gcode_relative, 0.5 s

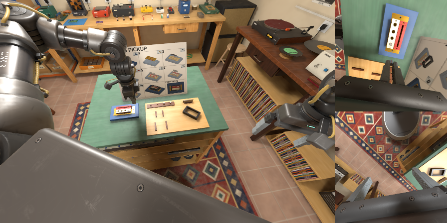R 390 -238 236, 0 0 -100, 0 100 0, 110. L 458 346 99, 0 0 -100, 88 48 0, 8. Base. Head 21 54. Camera 119 26 595, 55 21 -81, 35 -94 0

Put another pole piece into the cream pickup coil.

T2 G91 G1 X-33.1 Y41.3 Z-21.3 A0.0 B0.0 C0.0 S0.0
